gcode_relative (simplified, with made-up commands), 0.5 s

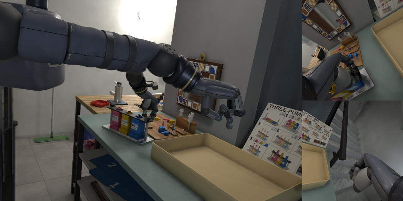R 688 -332 295, 43 1 -90, 90 -1 43, 0, tips 21 44 80, 18 47 124, 6 44 75, -10 40 66, -22 39 60. L 485 196 129, 0 0 -100, -63 -78 0, 27, tips 17 -26 124, 23 -69 125, 6 -68 125, -9 -40 59, -22 -40 53. Base. Camera 508 -893 456, -2 98 -22, 99 5 12

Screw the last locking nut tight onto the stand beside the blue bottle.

T2 G91 G1 X-0.5 Y-0.8 Z0.4 A-0.2 B0.3 C35.9 S30.0
T2 M100 (thumb) -2.2 2.3 0.3
T2 M100 (index) 0.0 -1.7 -0.1
T2 M100 (middle) 0.0 -1.6 0.0
T2 M100 (ring) -0.9 -0.8 5.1
T2 M100 (little) 0.9 1.6 4.7
